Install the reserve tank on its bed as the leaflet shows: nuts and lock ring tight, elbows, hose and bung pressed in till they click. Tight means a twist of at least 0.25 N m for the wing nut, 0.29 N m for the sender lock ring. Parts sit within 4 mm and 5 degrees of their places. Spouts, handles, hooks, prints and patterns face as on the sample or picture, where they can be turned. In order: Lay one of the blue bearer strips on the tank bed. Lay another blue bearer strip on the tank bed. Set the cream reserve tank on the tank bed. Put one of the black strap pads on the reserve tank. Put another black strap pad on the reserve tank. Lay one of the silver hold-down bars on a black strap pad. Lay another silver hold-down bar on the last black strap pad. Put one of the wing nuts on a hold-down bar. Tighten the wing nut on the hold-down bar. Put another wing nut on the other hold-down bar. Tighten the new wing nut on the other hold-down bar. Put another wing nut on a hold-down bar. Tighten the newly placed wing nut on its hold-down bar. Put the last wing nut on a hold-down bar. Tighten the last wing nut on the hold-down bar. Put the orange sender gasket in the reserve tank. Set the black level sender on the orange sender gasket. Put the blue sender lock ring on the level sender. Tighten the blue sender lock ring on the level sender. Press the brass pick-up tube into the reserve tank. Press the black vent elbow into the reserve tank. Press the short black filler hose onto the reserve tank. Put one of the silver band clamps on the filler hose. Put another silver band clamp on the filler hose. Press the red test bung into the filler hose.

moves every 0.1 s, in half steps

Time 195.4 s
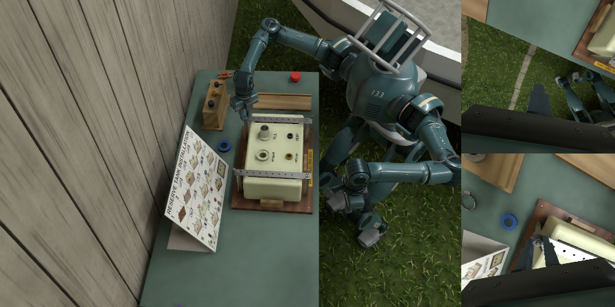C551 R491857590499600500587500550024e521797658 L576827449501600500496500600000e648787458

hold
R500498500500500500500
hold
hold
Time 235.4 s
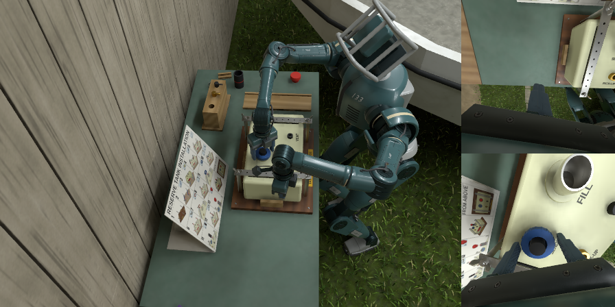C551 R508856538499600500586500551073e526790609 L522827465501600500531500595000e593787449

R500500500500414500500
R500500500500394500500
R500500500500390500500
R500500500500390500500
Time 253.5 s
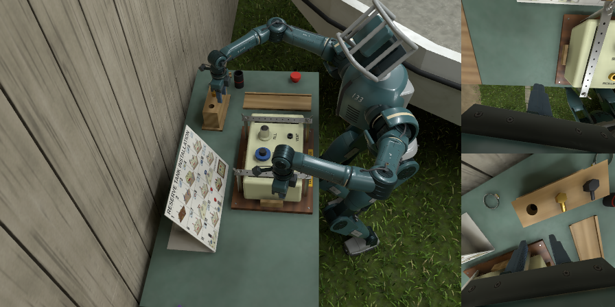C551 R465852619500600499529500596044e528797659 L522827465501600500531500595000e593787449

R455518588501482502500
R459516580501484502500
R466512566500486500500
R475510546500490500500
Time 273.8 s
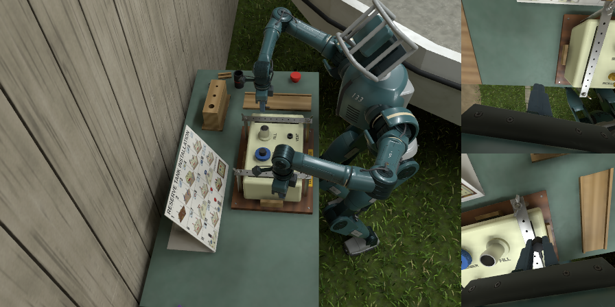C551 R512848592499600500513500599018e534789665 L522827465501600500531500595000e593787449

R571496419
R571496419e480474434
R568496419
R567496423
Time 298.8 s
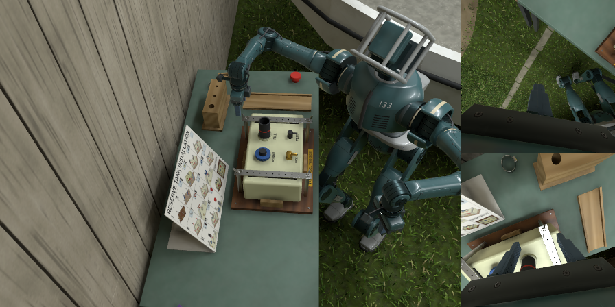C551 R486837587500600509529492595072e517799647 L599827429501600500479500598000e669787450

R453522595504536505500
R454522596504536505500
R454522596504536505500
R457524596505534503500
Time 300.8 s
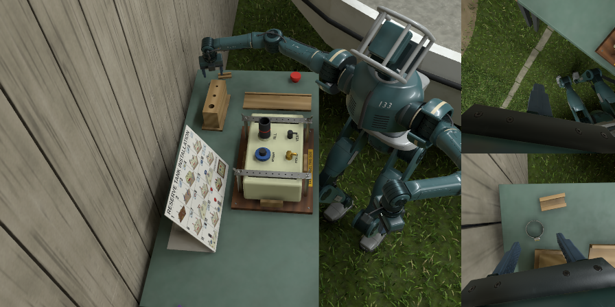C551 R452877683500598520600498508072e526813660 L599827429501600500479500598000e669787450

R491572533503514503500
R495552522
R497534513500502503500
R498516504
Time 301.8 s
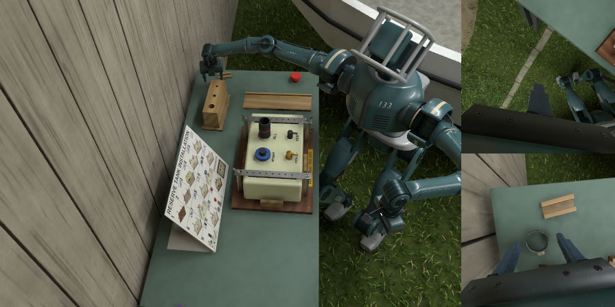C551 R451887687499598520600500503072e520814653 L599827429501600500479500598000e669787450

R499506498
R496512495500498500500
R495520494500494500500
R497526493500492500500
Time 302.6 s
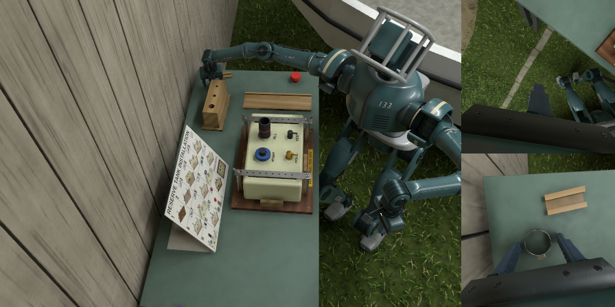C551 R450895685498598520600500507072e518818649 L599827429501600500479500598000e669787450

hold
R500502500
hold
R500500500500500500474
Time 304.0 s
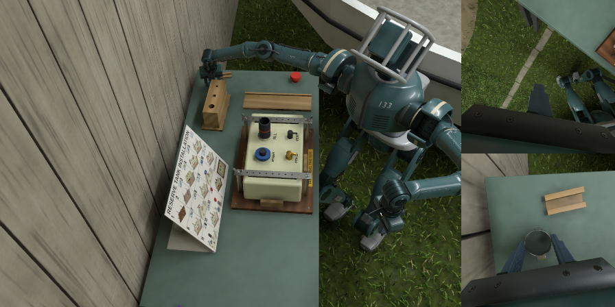C551 R450892685498598520600500507051e519816650 L599827429501600500479500598000e669787450

R500428497500498500500
R498408494500496500500
R498396488500494500500
R496394483500492500500
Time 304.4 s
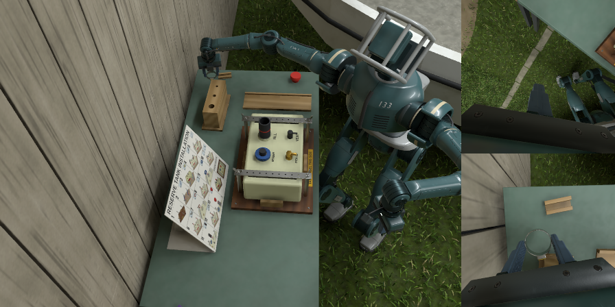C551 R450874684498598520599500510051e524812658 L599827429501600500479500598000e669787450

R497402477500488500500
R495420465502482499500
R495438455502476499500
R492458442502470499500
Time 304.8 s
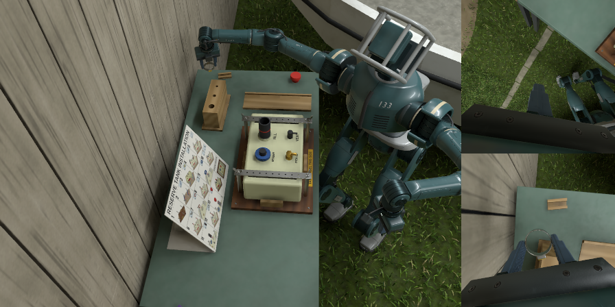C551 R449856677495598520597500523051e526811660 L599827429501600500479500598000e669787450

R493474434500464500500
R493484428500462500500
R496488428499460498500
R499488432499460498500
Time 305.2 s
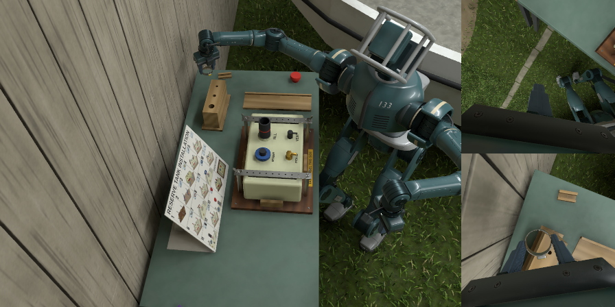C551 R448852662490598519587500549051e527811661 L599827429501600500479500598000e669787450

R500486433499462498500
R503486433500462500500
R504488432500460500500
R507488435497460500500
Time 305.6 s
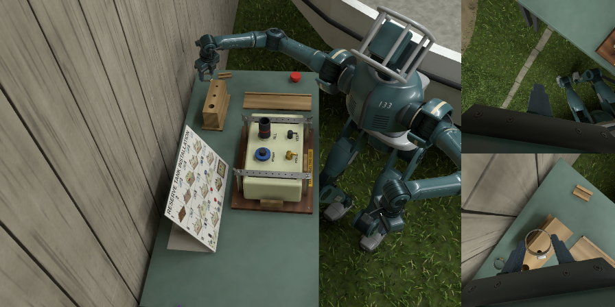C551 R448849648485598515570500572051e527811661 L599827429501600500479500598000e669787450

R508486437497462500500
R511486437500462500500
R514486437500462500500
R515486439500462500500
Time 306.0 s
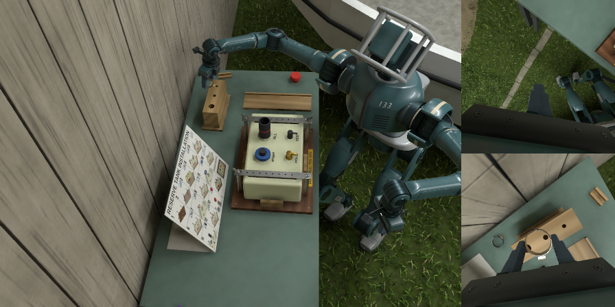C551 R451846635481598510546500589051e527811660 L599827429501600500479500598000e669787450

R516486441499460498500
R519486441499460498500
R522486441500462500500
R523486443500462500500
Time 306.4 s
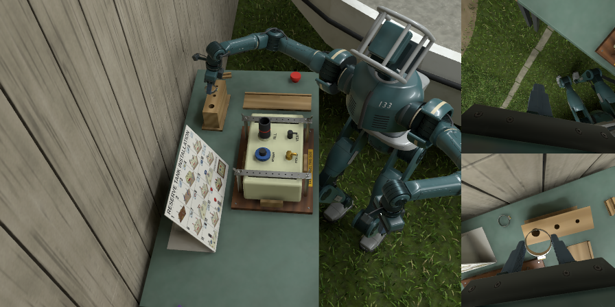C551 R455843622479598504519500598051e526810660 L599827429501600500479500598000e669787450

R526488446500462500500
R529488446500462500500
R531486446499462498500
R533484448499460498500
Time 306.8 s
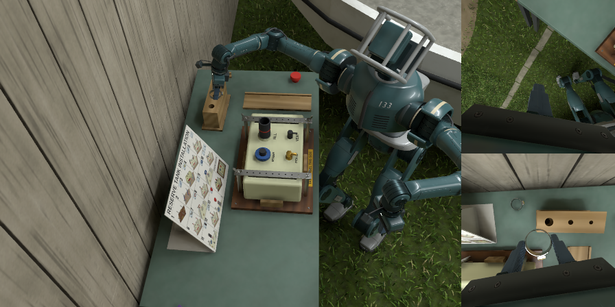C551 R461840610479598498490500599051e525809659 L599827429501600500479500598000e669787450

R534486450500460500500
R537486450500462500500
R539486450499462498500
R541486452499460498500
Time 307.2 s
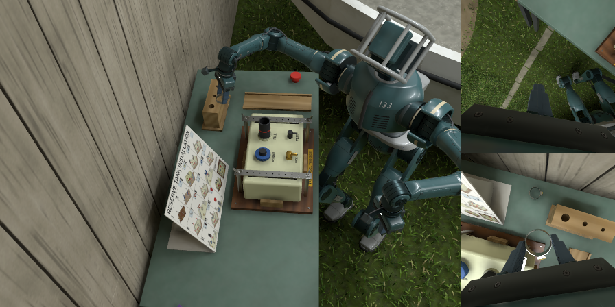C551 R468837599480598492462500592051e524808658 L599827429501600500479500598000e669787450

R542486453500460500500
R545486454500462500500
R549488455500462500500
R550488457500462500500
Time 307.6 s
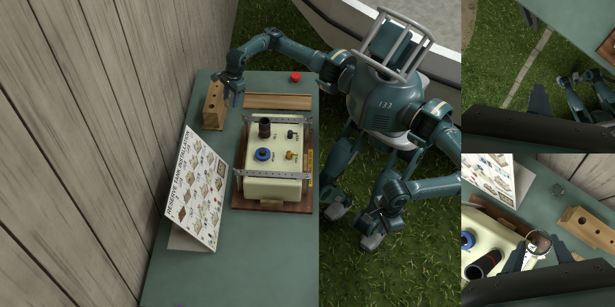C551 R478834589483598487436499577051e523807657 L599827429501600500479500598000e669787450

R551486459499462498500
R554486459500462497500
R555486460500460500500
R557488462500460500500
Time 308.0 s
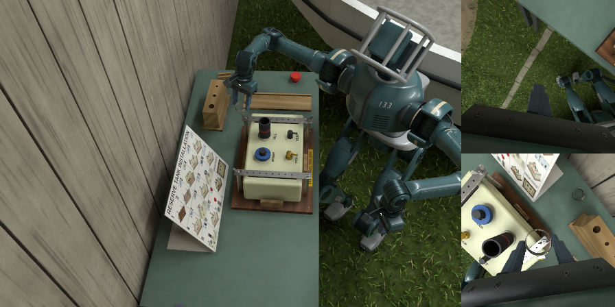C551 R490831581487598483417499556051e522806655 L599827429501600500479500598000e669787450

R559490462499462498500
R562492463499462498500
R562494465500462500500e494486489
R559496471500466500500e494486489
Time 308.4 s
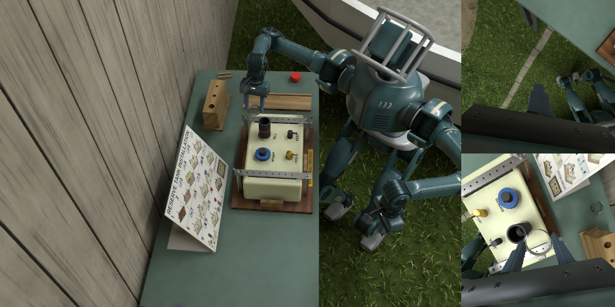C551 R503829573493598480405499530051e520803652 L599828429501600500479500598000e669787450

R552498476500470500500e494490489
R537500483500478497500e495490491
R522500490499486498500
R511500494500494500500
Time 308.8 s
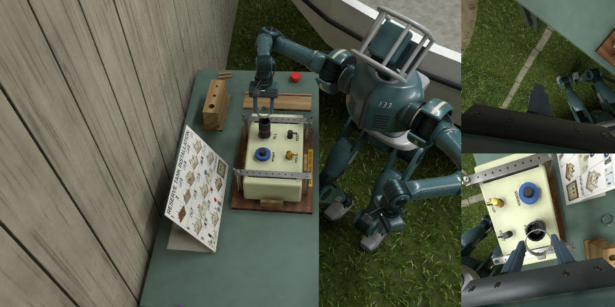C551 R511829569497598479401499513051e519801650 L599827429501600500479500598000e669787450

hold
hold
hold
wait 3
R500504497496500501500
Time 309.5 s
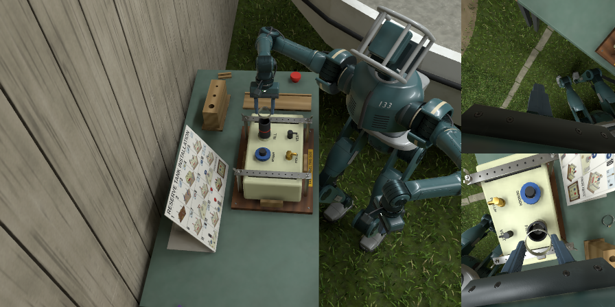C551 R511829569497598479401499513051e519801650 L599827429501600500479500598000e669787450

R499508493491500502500
R498512488486498501500
R499516486483498501500
R498518488488500502500
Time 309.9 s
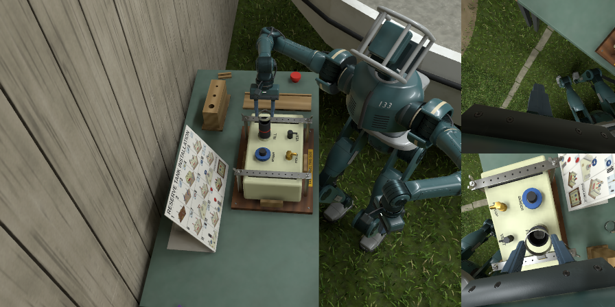C551 R511832566496595470401499512051e521804653 L599827429501600500479500598000e669787450

R499516493493500501500
R500512497
R500508500
R499506498
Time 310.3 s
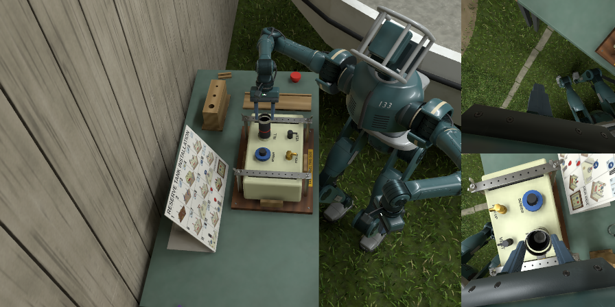C551 R511834565496594467401499512051e522805654 L599827429501600500479500598000e669787450

R499504496503500500500
R499506496510500500500
R500510497519500498500
R500518500519500498500
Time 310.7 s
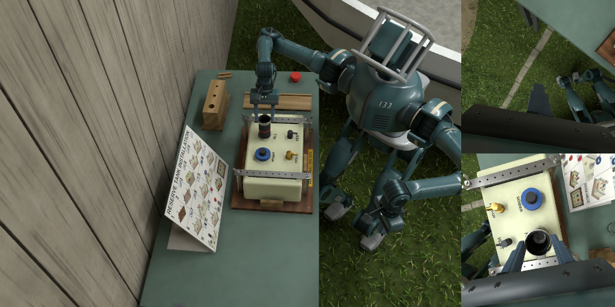C551 R511836565496597474401499512051e519803651 L599827429501600500479500598000e669787450

R501524502512500498500
R501538502
R500548500
R500554500
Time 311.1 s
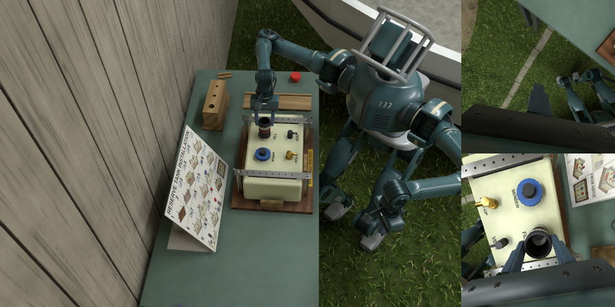C551 R511844565497598479401499512051e518804650 L599827429501600500479500598000e669787450

R500554500
R500550500
R500542500
R500528500
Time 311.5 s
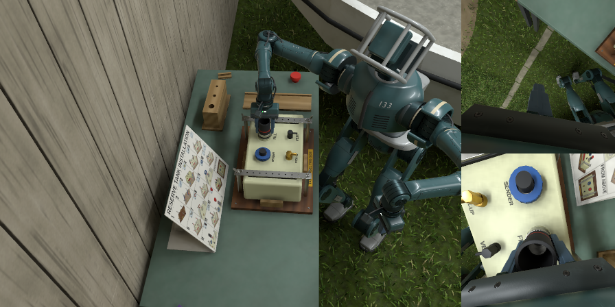C551 R511854565497598479401499512051e519807651 L599827429501600500479500598000e669787450

R501514502
R500506500
R500502500
hold
hold
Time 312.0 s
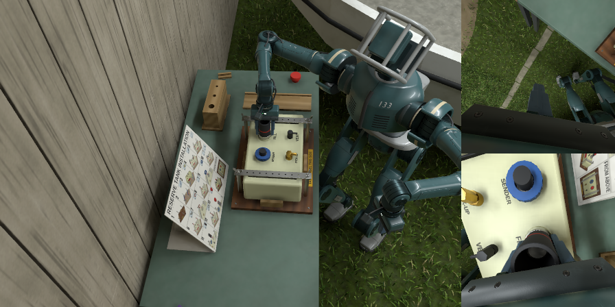C551 R511856565497598479401499512051e519807651 L599827429501600500479500598000e669787450

R500500500500500500510
hold
hold
hold
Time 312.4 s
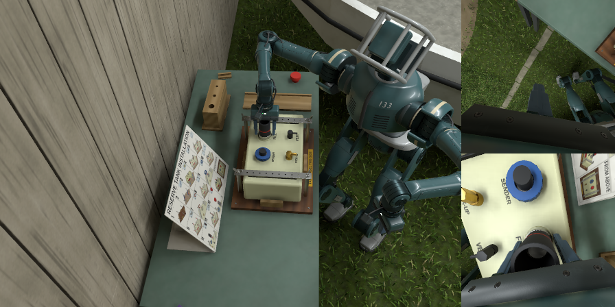C551 R511856565497598479401499512061e519807651 L599827429501600500479500598000e669787450

R500494500
R500482500
R500460500
R500438500
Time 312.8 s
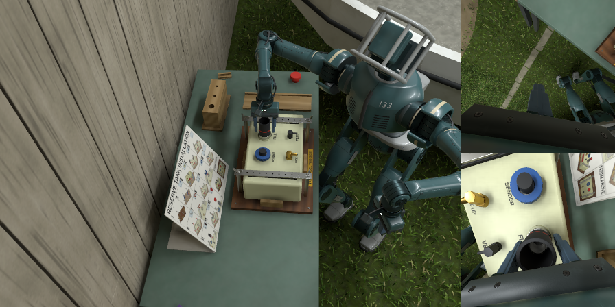C551 R511850565497598479401499512061e519806651 L599827429501600500479500598000e669787450

R500416500
R497402500e495468484
R490404503
R477420506500502500500
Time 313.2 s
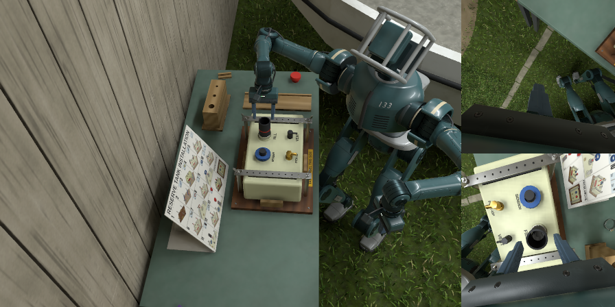C551 R510831565497598479401499512061e518801648 L599828429501600500479500598000e669787450

R456450512497504500511
R434480520496506501500
R418508525494506502500
R409532527494506502500
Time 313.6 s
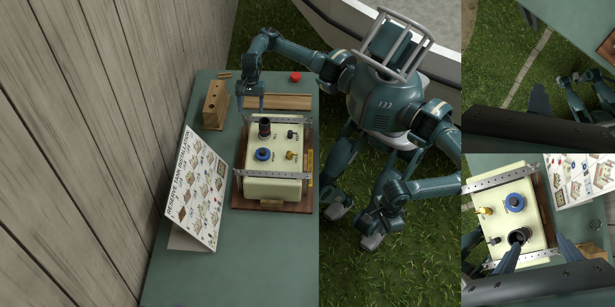C551 R495828570495597475401499516072e519801649 L599827429501600500479500598000e669787450

R410550526493506501500
R413562526494508502500
R416568524494508502500
R419572524494506502500
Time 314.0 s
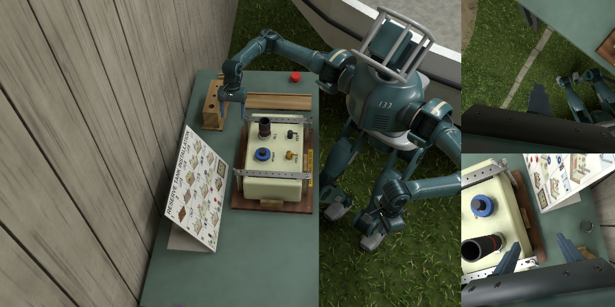C551 R476841575494596471402500521072e520806652 L599827429501600500479500598000e669787450

R421574523494506502500
R421576523494506502500
R421576523494506502500
R421574523494506502500e488500479
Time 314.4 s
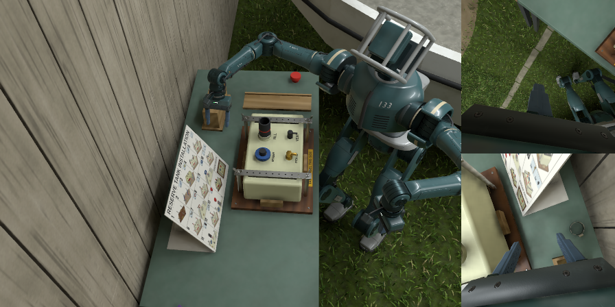C551 R459857580492594468403500525072e518808650 L599827429501600500479500598000e669787450

R422574522495506504500
R421572520495506504500
R422576522494506502500
R420574521494506502500
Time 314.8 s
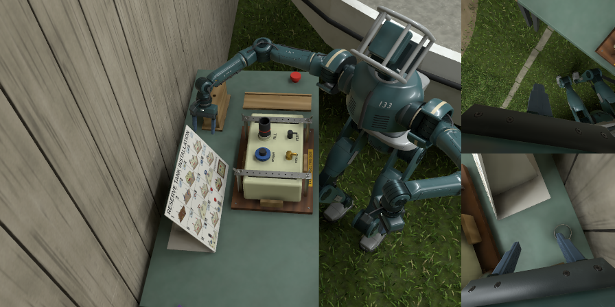C551 R443873585490593464404500529072e514810642 L599827429501600500479500598000e669787450

R424570520494508502500
R434562517493508503500
R449548513
R465532508
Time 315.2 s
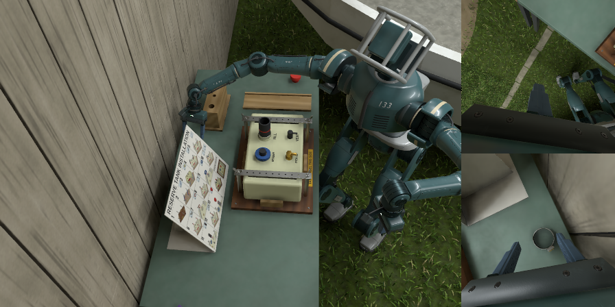C551 R430885589487591461405500532072e509817628 L599827429501600500479500598000e669787450

R481518502
R493508501
hold
hold
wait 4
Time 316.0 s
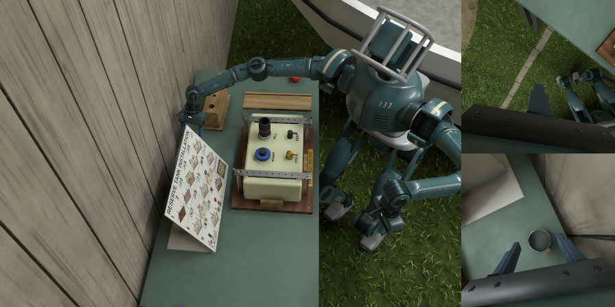C551 R428886589487591461405500532072e507820623 L599827429501600500479500598000e669787450

R499506498500498500500
R499512498500496500500
R499522498
R499528498
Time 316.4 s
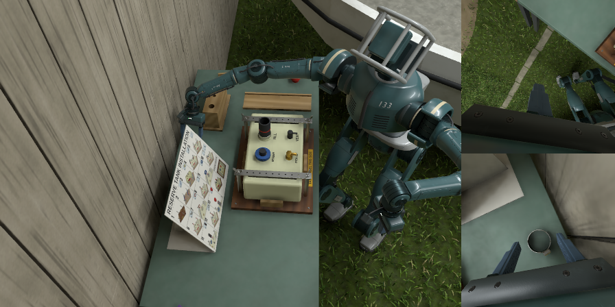C551 R428889589487591461405500531072e507822621 L599827429501600500479500598000e669787450

R500528500
R499522498
R500514500
R502508499
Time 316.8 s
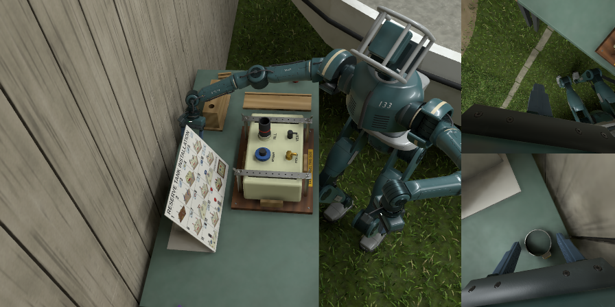C551 R428894588488591461405500531072e507825617 L599827429501600500479500598000e669787450

hold
hold
R500500500500500500474
hold
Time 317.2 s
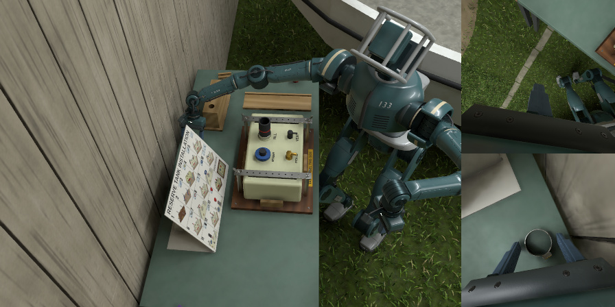C551 R428894589487591461405500531071e507825617 L599827429501600500479500598000e669787450

hold
hold
hold
hold
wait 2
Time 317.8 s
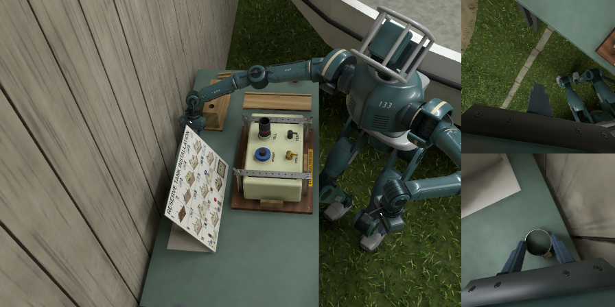C551 R428894589487591461405500531051e507825617 L599827429501600500479500598000e669787450

R503490497
R509480492500498500500
R524464486500496500500
R542452476500494500500
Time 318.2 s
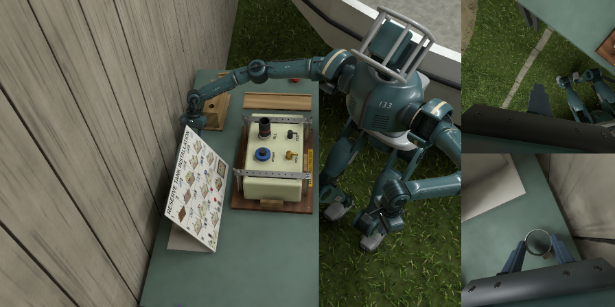C551 R430890587488591461404500529051e508821624 L599827429501600500479500598000e669787450

R560442467500492500500
R573436459499490498500
R578436453499488498500
R578436450499488498500
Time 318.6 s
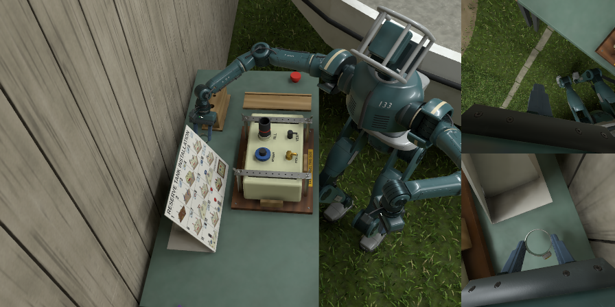C551 R444877579490591460403500523051e512812640 L599827429501600500479500598000e669787450

R578436447500488500500e517476530
R575434447500488500500e512478521
R574436445499488498500e507484512
R574438445500488497500e504486505
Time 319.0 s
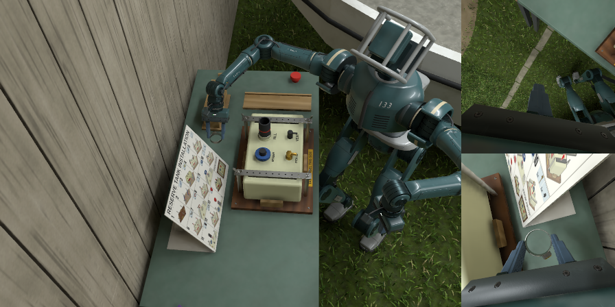C551 R461863568493591460401499515051e515808645 L599828429501600500479500598000e669787450

R572436442500488500500
R570436441500488500500
R570440441499488498500
R571446438499488498500
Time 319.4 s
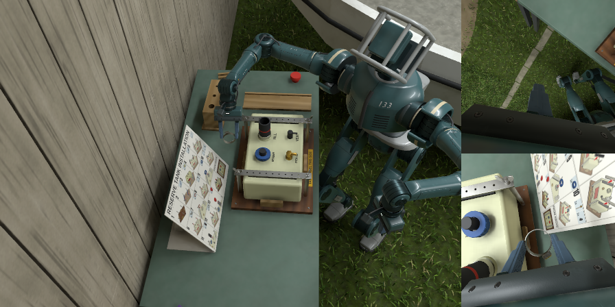C551 R476850556496591459400499507051e515805643 L599827429501600500479500598000e669787450

R571454432500488500500
R573462428500486500500e485472459
R573470425499486498500
R574476423499486498500
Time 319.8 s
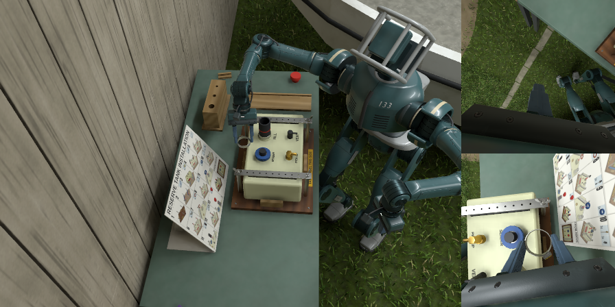C551 R491841541500591459400499497051e512799635 L599827429501600500479500598000e669787450

R571480419500486500500
R570480415500486500500
R567478415500486500500e490470421
R565478414500488500500e495468417
